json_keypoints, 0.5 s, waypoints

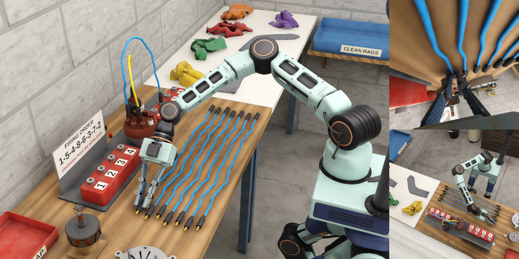R 568 277 22, 0 77 -64, -100 0 0, 13. Base. Camera 52 1094 924, 32 -76 -56, -93 -38 -2
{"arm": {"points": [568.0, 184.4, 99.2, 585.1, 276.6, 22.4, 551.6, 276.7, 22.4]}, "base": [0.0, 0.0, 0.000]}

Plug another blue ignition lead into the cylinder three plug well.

{"arm": {"points": [576.2, 196.2, 176.3, 586.5, 268.2, 80.3, 567.8, 262.4, 76.1]}}
